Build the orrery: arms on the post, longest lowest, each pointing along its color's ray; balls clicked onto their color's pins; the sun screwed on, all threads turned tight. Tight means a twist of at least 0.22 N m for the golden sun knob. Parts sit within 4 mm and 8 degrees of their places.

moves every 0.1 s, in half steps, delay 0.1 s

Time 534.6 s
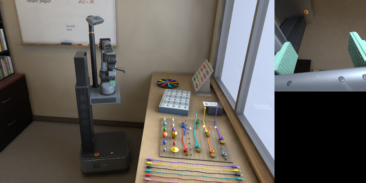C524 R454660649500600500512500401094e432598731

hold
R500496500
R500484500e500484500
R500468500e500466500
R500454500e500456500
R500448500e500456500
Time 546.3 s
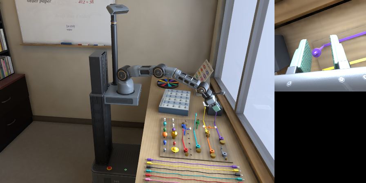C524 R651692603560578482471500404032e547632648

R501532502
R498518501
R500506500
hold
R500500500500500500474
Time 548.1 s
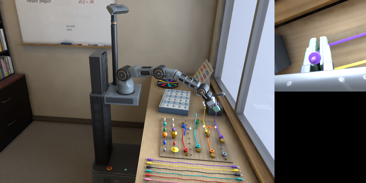C524 R651693603560578483471502404005e547635648

R504386526
R507384549497502500500
R512402576497504500500
R519426599497506500500
R520454619497506500500
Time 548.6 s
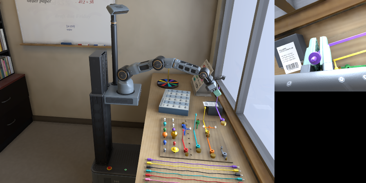C524 R653666616560578481469501405005e545618654

R516474628498506501500
R510482633498506501500
R502484635497506500500
R489484632497508500500
R476484633500508500500
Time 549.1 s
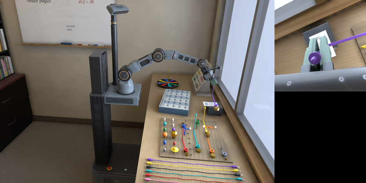C524 R656659651559578477463500407005e544607671

R465486629500506500500
R460492626498506501500
R460512610498506501500
R464540593498506501500
R473576573498506501500
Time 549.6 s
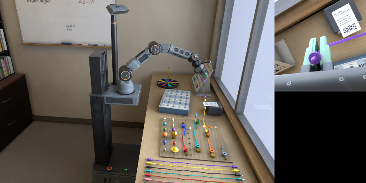C524 R646659684557578473457501410005e537597687

R478602555
R487614534
R493606516497500500500
R497582505
R497550503
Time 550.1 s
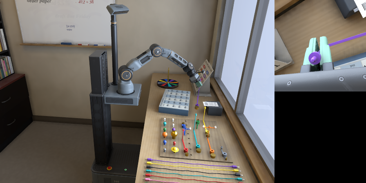C524 R642686694556578472455501411005e541603694

R497522500
hold
hold
R500498500
R500500500
R500512500
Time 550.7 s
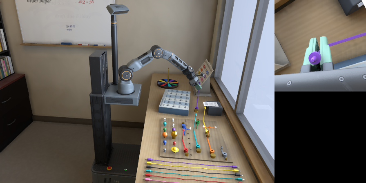C524 R642690695556578472455501411005e543606694

R500522500496500501500
R500530500
R500530500
R500526500
R499522498
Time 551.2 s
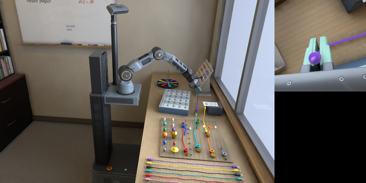C524 R642697695556578471455500411005e545610695

R500516500
R500512500
hold
hold
R499502498498500501531
hold
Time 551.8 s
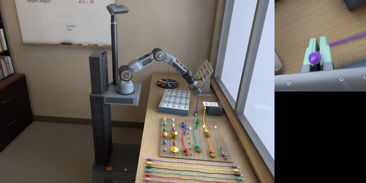C524 R642700695556578471455500411005e546612695

hold
R500502500498500501500
hold
R500498500
hold
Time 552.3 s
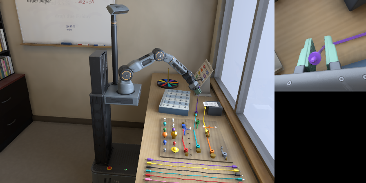C524 R642701695556578471455500411023e546612695

hold
R500498500
R500484500
R500464500500500500515
R499436498
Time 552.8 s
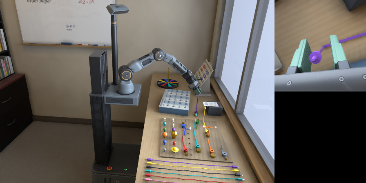C524 R642699695556578471455499411036e546612695

R497412500
R495388497498496504500
R490376495496490508500
R484388490496482514500
R478406487494474518500
